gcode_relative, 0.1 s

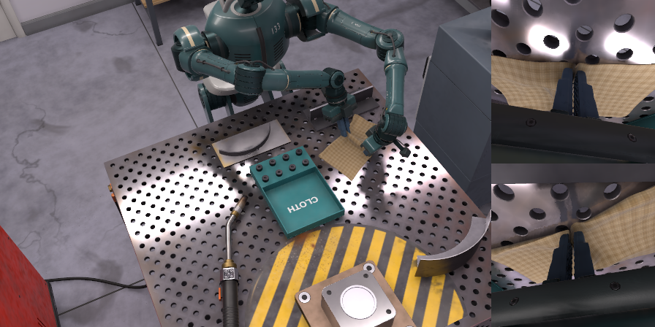R 409 177 874, 37 9 -92, -25 97 -1, 5. L 514 203 873, -36 -9 -93, 25 -97 0, 4. Base. Camera 1463 -525 2322, -59 19 -79, 40 92 -8

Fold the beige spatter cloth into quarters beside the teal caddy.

T1 G91 G1 X0.3 Y0.2 Z4.3 A0.0 B0.0 C0.0 S6.4
T2 G91 G1 X0.1 Y0.0 Z4.3 A0.0 B0.0 C0.0 S5.8
